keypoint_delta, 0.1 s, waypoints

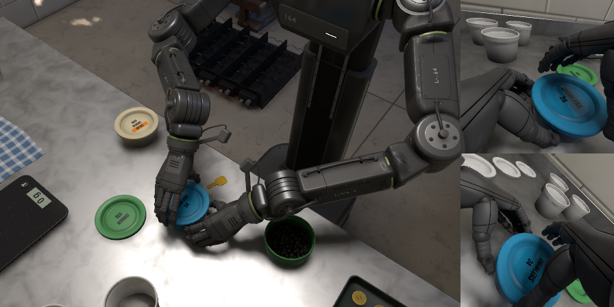R -95 721 462, 8 99 -9, -40 -5 -91, 81, tips 12 -20 98, 18 101 97, 3 103 98, -11 99 97, -23 91 84. L -66 744 437, -58 67 46, 62 0 78, 69, tips 13 1 104, 17 -80 105, 4 -80 105, -10 -80 102, -23 -81 89. Camera 770, 0 77 64, 100 0 0

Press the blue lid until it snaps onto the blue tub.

R497484494493504486492492487t501489491i500510493m500508492r500509492l497514487 L501500500502501503495499497t500501501i500500500m500500500r500500500l500501500
